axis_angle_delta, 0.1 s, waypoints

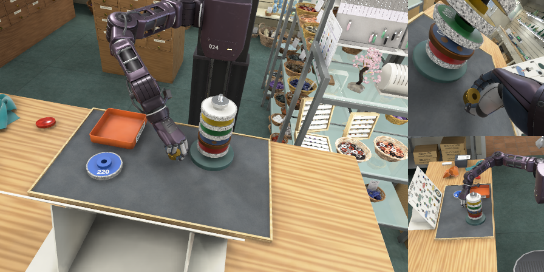R 599 -77 58, -1 0 -100, 49 87 0, 29, tips 13 18 104, 20 59 105, 5 60 105, -8 36 47, -18 35 43. Base. Camera 1192 36 661, -75 -4 -66, -14 99 10

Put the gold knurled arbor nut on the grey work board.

position: 0.0 0.0 -1.7; rotation: 0.01 -0.09 1.00 3.1; gripper: 1.5; thumb: 0.1 1.4 -0.3; index: -0.1 -0.7 -0.2; middle: 0.0 -0.7 -0.2; ring: 0.0 -0.1 0.0; little: 0.0 0.0 0.0
base: 0.0 0.0 0.0
